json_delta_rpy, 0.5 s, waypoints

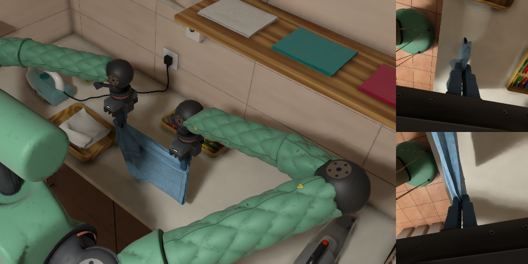R 588 -66 267, 0 0 -100, 100 -1 0, 5. L 592 216 267, 1 0 -100, 100 0 1, 4. Base. Camera -229 -648 1340, 61 41 -68, 62 -78 8

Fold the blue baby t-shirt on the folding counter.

{"right": {"position": {"x": 6.3, "y": 0.0, "z": -3.9}, "grip": 0.00}, "left": {"position": {"x": 5.5, "y": 0.1, "z": -2.8}, "grip": 0.00}}
